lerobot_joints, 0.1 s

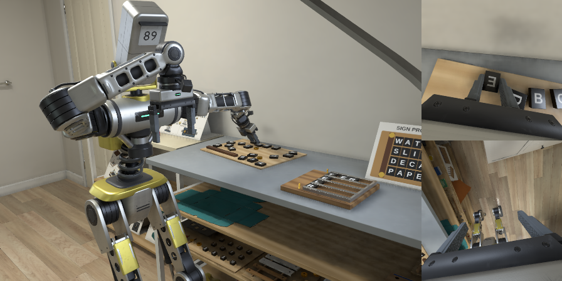R joints 108 33 -73 101 -69 112 -106, 386 -120 307, 0 0 -100, 0 -100 0, 110. L joints 76 81 127 58 -64 -54 -74, -91 833 24, 9 57 -82, 99 -15 0, 33. Torso joints 400. Base. Camera 1125 -717 519, -69 68 -24, 71 70 -4
{"right_j1.pos": 108.1, "right_j2.pos": 33.1, "right_j3.pos": -73.4, "right_j4.pos": 100.7, "right_j5.pos": -68.7, "right_j6.pos": 112.2, "right_j7.pos": -105.8, "right_grip.pos": 100, "left_j1.pos": 76.1, "left_j2.pos": 80.7, "left_j3.pos": 127.1, "left_j4.pos": 58.3, "left_j5.pos": -64.4, "left_j6.pos": -54.0, "left_j7.pos": -74.1, "left_grip.pos": 30, "t1.pos": 400.3, "forward.pos": 0.0, "left.pos": 0.0, "turn_left.pos": 0.0}

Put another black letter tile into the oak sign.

{"right_j1.pos": 108.1, "right_j2.pos": 33.1, "right_j3.pos": -73.4, "right_j4.pos": 100.7, "right_j5.pos": -68.7, "right_j6.pos": 112.2, "right_j7.pos": -105.9, "right_grip.pos": 100, "left_j1.pos": 75.6, "left_j2.pos": 79.8, "left_j3.pos": 124.6, "left_j4.pos": 59.2, "left_j5.pos": -62.9, "left_j6.pos": -56.0, "left_j7.pos": -73.2, "left_grip.pos": 23, "t1.pos": 400.4, "forward.pos": 0.1, "left.pos": -0.1, "turn_left.pos": 0.0}
